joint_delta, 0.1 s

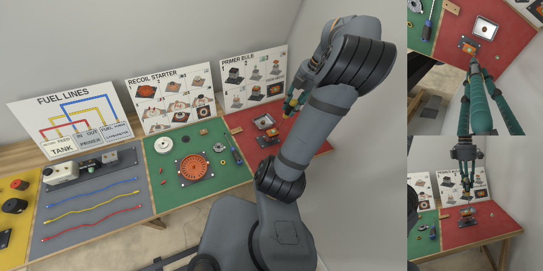R joints -18 25 20 89 -24 84 -141, 569 1 246, -1 0 -100, 94 34 0, 32. Torso joints 832. Camera 6 191 772, 51 18 -84, 33 -94 0

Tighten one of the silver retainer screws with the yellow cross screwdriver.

R505492502514507480470483
